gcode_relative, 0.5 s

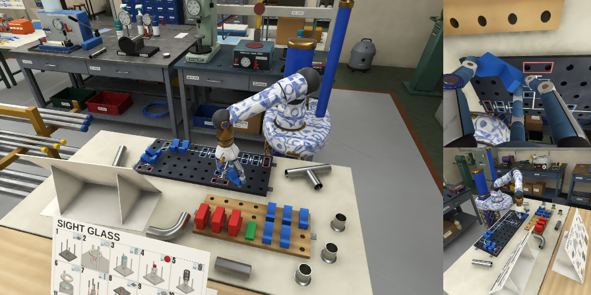R 504 -206 84, -6 9 -99, -54 -84 -4, 49, tips 0 -77 146, 6 7 148, -8 6 147. Base. Camera 1293 -19 818, -77 -21 -60, -26 97 -1

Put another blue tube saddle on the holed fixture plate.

G91 G1 X-27.9 Y-42.6 Z-3.9 A0.5 B1.5 C20.0 S34.2
